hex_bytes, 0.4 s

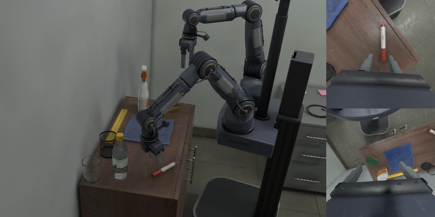R 159 773 1777, 0 100 0, -38 0 -93, 110. L 18 1041 1329, 19 97 15, 59 1 -81, 46. Camera 1124, 3 51 86, 100 -5 0

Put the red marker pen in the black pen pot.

8078008088008008000007B98718B582383670D94C
